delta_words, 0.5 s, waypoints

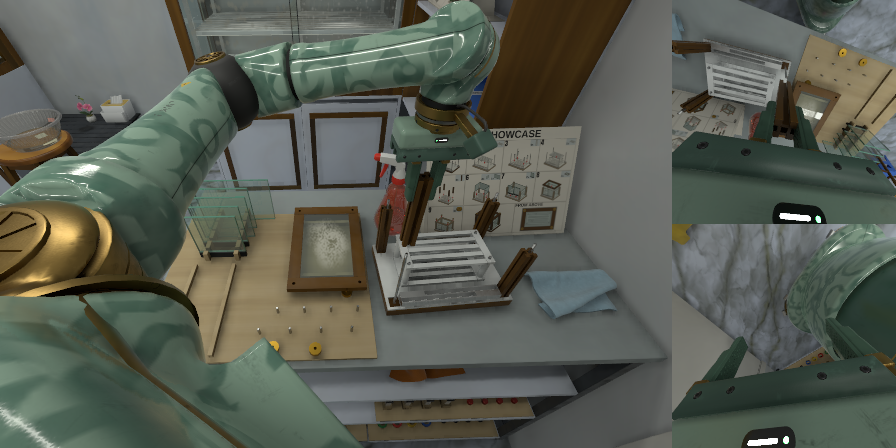R 158 876 -283, 1 100 1, -91 1 42, 110. L 137 313 389, -1 100 0, -100 -1 -10, 24. Base. Camera 1517, 0 71 71, 100 0 0

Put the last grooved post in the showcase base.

R right 0 L left 1 down 13 near 16 tipaway 0 close 5 B500500500
